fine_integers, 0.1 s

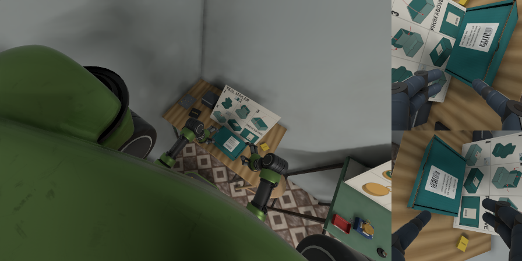R 427 -106 200, 57 44 -69, 74 9 67, 76, tips 0 -47 146, 12 45 147, -12 46 147. L 430 108 180, 66 -37 -65, -73 -11 -68, 45, tips 0 32 146, 12 -30 147, -12 -30 147. Base. Camera 83 32 974, 35 22 -91, 53 -85 0
42739,-10637,19973,16495,21621,11166,7563,0,-4711,14552,1151,4530,14694,-1151,4594,14685,43011,10794,17989,-18395,19136,-11653,4476,0,3167,14596,1151,-3030,14671,-1152,-3008,14651,0,0,0

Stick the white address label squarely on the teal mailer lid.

done
